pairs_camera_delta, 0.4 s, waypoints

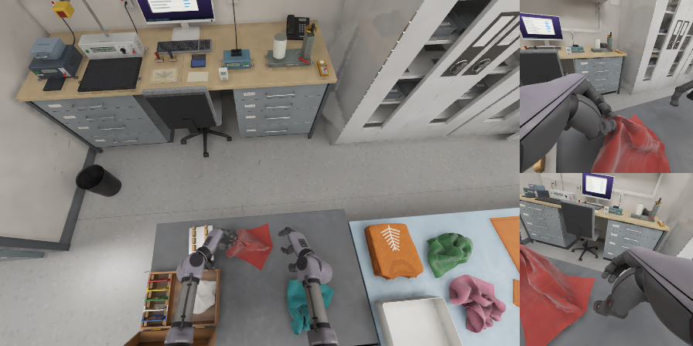R 101 307 895, -46 33 83, -2 -93 36, 45, tips 15 17 124, 23 77 126, 5 76 125, -11 40 66, -27 38 59. L -115 283 873, 64 23 73, 1 95 -31, 0, tips 16 -31 124, 20 -46 124, 5 -43 123, -12 -43 56, -28 -40 51. Base. Camera 1867, 0 -41 -91

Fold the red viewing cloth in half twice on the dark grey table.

R: position x=-1 y=+6 z=+5 rotation rx=-0.5 ry=+1.3 rz=+0.5 grip=-2 thumb thumb_x=+0 thumb_y=+1 thumb_z=+0 index index_x=+0 index_y=-1 index_z=+0 middle middle_x=+0 middle_y=-1 middle_z=+0 ring ring_x=+0 ring_y=+0 ring_z=+0 little little_x=+0 little_y=+0 little_z=+0 | L: position x=-1 y=+1 z=+0 rotation rx=+0.0 ry=+1.8 rz=-0.8 thumb thumb_x=+0 thumb_y=-9 thumb_z=-2 index index_x=-1 index_y=+6 index_z=-3 middle middle_x=+0 middle_y=+3 middle_z=-2 ring ring_x=+0 ring_y=+1 ring_z=+1 little little_x=+0 little_y=+0 little_z=+0 | base forward=+0 left=+0 turn_left=+0.0
